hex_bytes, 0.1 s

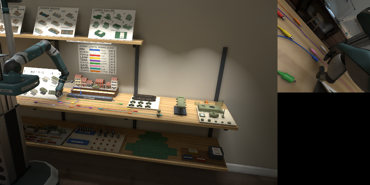R -738 776 1900, -14 99 3, -22 0 -97, 12, tips 17 28 106, 18 66 108, 6 43 74. Base. Camera 822, 1 35 94, 100 -4 0

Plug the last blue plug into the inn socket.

80C7FA819800800800DEF800800800800800800800800800800800800
